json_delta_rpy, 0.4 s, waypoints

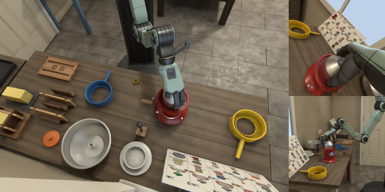R 670 215 171, 5 1 -100, 97 23 5, 90, tips 19 1 149, 31 110 150, 8 110 150, -14 51 68. Base. Camera 1028 131 847, -46 -6 -88, -2 100 -6

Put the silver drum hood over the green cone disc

{"arm": {"position": {"x": -0.4, "y": -0.1, "z": 1.4}, "rotation": {"roll": 0.0, "pitch": -0.7, "yaw": 0.0}, "grip": 0.88, "thumb": {"thumb_x": -0.1, "thumb_y": -6.5, "thumb_z": -0.2}, "index": {"index_x": -0.5, "index_y": 7.2, "index_z": -0.2}, "middle": {"middle_x": 0.0, "middle_y": 6.8, "middle_z": -0.1}, "ring": {"ring_x": 0.0, "ring_y": -1.3, "ring_z": 1.5}}}
